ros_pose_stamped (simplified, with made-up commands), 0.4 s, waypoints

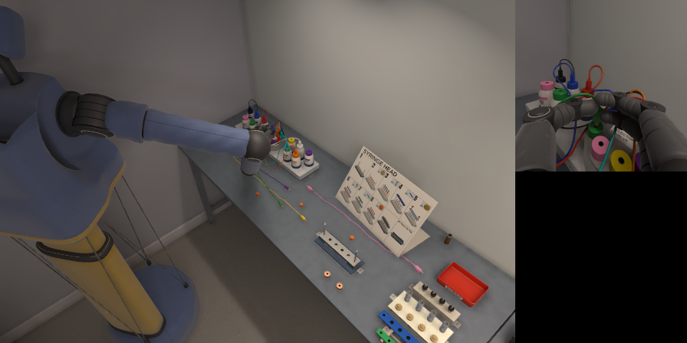R 793 -614 145, 99 -6 -11, -5 -100 6, 0, tips 0 -16 161, 15 -1 159, -15 9 161. Base. Camera -764 -1083 1402, 67 24 -70, 23 -97 -10
pose: {position: {x: 0.7928, y: -0.6137, z: 0.1448}, orientation: {x: 0.745, y: 0.000, z: 0.666, w: 0.039}}
gripper: {position: 0.0000}
thumb: {thumb_x: 0.0000, thumb_y: -0.0157, thumb_z: 0.1608}
index: {index_x: 0.0152, index_y: -0.0006, index_z: 0.1589}
middle: {middle_x: -0.0152, middle_y: 0.0089, middle_z: 0.1613}
base: {forward: 0.0000, left: 0.0000, turn_left: 0.000}

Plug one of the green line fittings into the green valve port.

pose: {position: {x: 0.7930, y: -0.6136, z: 0.1347}, orientation: {x: 0.745, y: -0.001, z: 0.666, w: 0.039}}
thumb: {thumb_x: 0.0000, thumb_y: 0.0080, thumb_z: 0.1434}
index: {index_x: 0.0152, index_y: -0.0136, index_z: 0.1489}
middle: {middle_x: -0.0152, middle_y: -0.0132, middle_z: 0.1480}
